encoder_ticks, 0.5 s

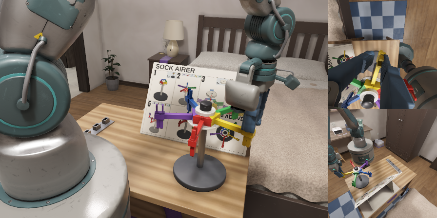R joints 27 26 117 -2 38 -117, 435 -228 228, 0 0 -100, -100 -3 0, 22. Torso joints 249. Camera -121 -410 543, 69 58 -44, 65 -76 1
2355,2345,3374,2030,2478,714,22,249

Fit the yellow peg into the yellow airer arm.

2357,2325,3374,2031,2498,712,22,249
